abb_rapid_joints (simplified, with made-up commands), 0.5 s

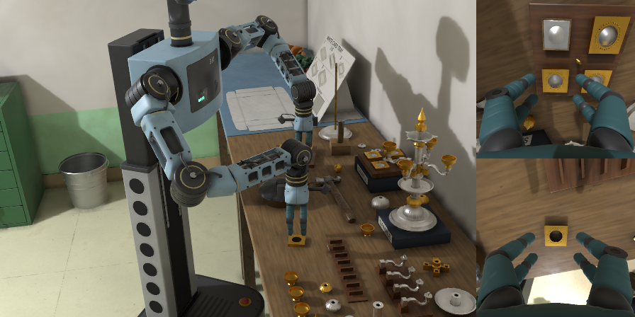R joints 42 33 -61 99 52 -94 127, 443 -128 65, 0 0 -100, 29 -96 0, 60, tips 19 -38 131, 19 38 131, -19 38 131, -19 -38 131. L joints 46 90 -83 126 66 -62 -33, 306 352 59, 0 0 -100, -24 97 0, 57, tips 19 37 131, 19 -37 131, -19 -37 131, -19 36 131. Torso joints 725. Base. Camera 898 -1430 967, -39 81 -45, 91 41 -6
T_ROB_R: MoveAbsJ [42.4,32.6,-61.1,98.6,51.6,-94.0,127.3], v10, fine, tool0;
T_ROB_R: g_MoveTo 59.6;
T_ROB_R: Set_thumb [18.8,-37.9,131.0];
T_ROB_R: Set_index [18.6,37.9,131.0];
T_ROB_R: Set_middle [-18.6,37.6,130.8];
T_ROB_R: Set_ring [-18.6,-37.9,131.1];
T_ROB_L: MoveAbsJ [46.0,89.5,-82.6,126.3,66.0,-61.6,-33.3], v10, fine, tool0;
T_ROB_L: g_MoveTo 56.9;
T_ROB_L: Set_thumb [18.7,36.5,131.2];
T_ROB_L: Set_index [18.6,-36.5,131.3];
T_ROB_L: Set_middle [-18.6,-36.8,131.4];
T_ROB_L: Set_ring [-18.6,36.3,131.1];
Set_torso [725.5];
Set_base [0.0,0.0,0.0];

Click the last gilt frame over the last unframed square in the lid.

T_ROB_R: g_MoveTo 59.5;
T_ROB_R: Set_thumb [18.8,-38.0,131.0];
T_ROB_R: Set_index [18.6,38.2,131.0];
T_ROB_R: Set_middle [-18.6,37.9,130.8];
T_ROB_R: Set_ring [-18.6,-38.4,130.8];
T_ROB_L: MoveAbsJ [47.9,91.5,-80.0,128.5,69.6,-64.9,-34.5], v60, fine, tool0;
T_ROB_L: g_MoveTo 56.7;
T_ROB_L: Set_thumb [18.7,36.5,131.3];
T_ROB_L: Set_index [18.6,-36.4,131.2];
T_ROB_L: Set_middle [-18.6,-36.6,131.4];
T_ROB_L: Set_ring [-18.6,36.4,131.1];
Set_base [0.0,0.2,0.0];
